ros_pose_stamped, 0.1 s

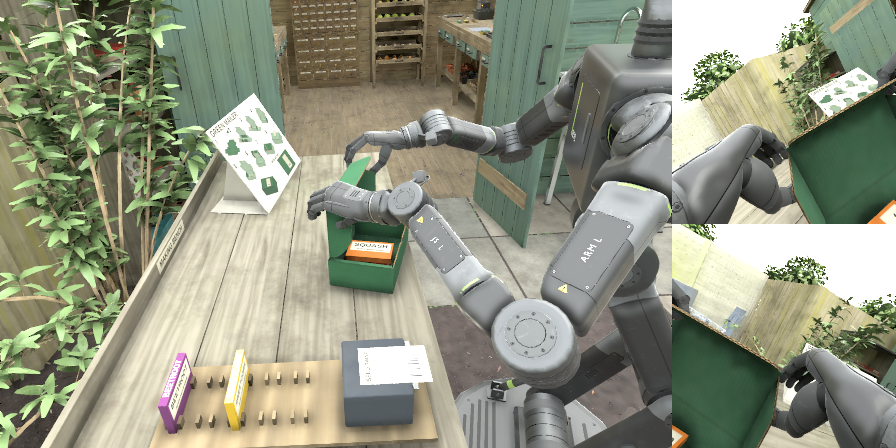R 539 -113 1056, 53 33 -78, 80 12 59, 36, tips 15 21 124, 21 72 125, 4 72 125, -13 73 122, -27 75 109. L 537 134 1055, 54 -31 -78, -80 11 -59, 36, tips 14 -21 124, 21 -72 125, 3 -72 125, -13 -73 122, -27 -75 110. Base. Camera 264 904 1519, 28 -81 -51, -96 -29 -5
right_pose: {position: {x: 0.5394, y: -0.1130, z: 1.0556}, orientation: {x: 0.586, y: 0.740, z: 0.310, w: 0.113}}
right_gripper: {position: 0.0363}
right_thumb: {thumb_x: 0.0146, thumb_y: 0.0209, thumb_z: 0.1240}
right_index: {index_x: 0.0211, index_y: 0.0722, index_z: 0.1251}
right_middle: {middle_x: 0.0043, middle_y: 0.0722, middle_z: 0.1249}
right_ring: {ring_x: -0.0125, ring_y: 0.0729, ring_z: 0.1219}
right_little: {little_x: -0.0274, little_y: 0.0746, little_z: 0.1091}
left_pose: {position: {x: 0.5366, y: 0.1337, z: 1.0548}, orientation: {x: -0.593, y: 0.735, z: -0.308, w: 0.118}}
left_gripper: {position: 0.0364}
left_thumb: {thumb_x: 0.0145, thumb_y: -0.0208, thumb_z: 0.1239}
left_index: {index_x: 0.0207, index_y: -0.0722, index_z: 0.1250}
left_middle: {middle_x: 0.0035, middle_y: -0.0721, middle_z: 0.1254}
left_ring: {ring_x: -0.0127, ring_y: -0.0730, ring_z: 0.1217}
left_little: {little_x: -0.0272, little_y: -0.0745, little_z: 0.1097}
base: {forward: 0.0000, left: 0.0000, turn_left: 0.000}

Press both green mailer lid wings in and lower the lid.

right_pose: {position: {x: 0.5261, y: -0.0940, z: 1.0520}, orientation: {x: 0.575, y: 0.734, z: 0.334, w: 0.137}}
right_gripper: {position: 0.0361}
right_thumb: {thumb_x: 0.0149, thumb_y: 0.0207, thumb_z: 0.1239}
right_index: {index_x: 0.0211, index_y: 0.0716, index_z: 0.1252}
right_middle: {middle_x: 0.0043, middle_y: 0.0723, middle_z: 0.1248}
right_ring: {ring_x: -0.0125, ring_y: 0.0721, ring_z: 0.1219}
right_little: {little_x: -0.0276, little_y: 0.0740, little_z: 0.1094}
left_pose: {position: {x: 0.5232, y: 0.1156, z: 1.0501}, orientation: {x: -0.582, y: 0.729, z: -0.332, w: 0.140}}
left_thumb: {thumb_x: 0.0148, thumb_y: -0.0209, thumb_z: 0.1239}
left_middle: {middle_x: 0.0043, middle_y: -0.0728, middle_z: 0.1247}
left_ring: {ring_x: -0.0129, ring_y: -0.0734, ring_z: 0.1212}
left_little: {little_x: -0.0272, little_y: -0.0747, little_z: 0.1097}
base: {forward: 0.0000, left: -0.0001, turn_left: 0.000}
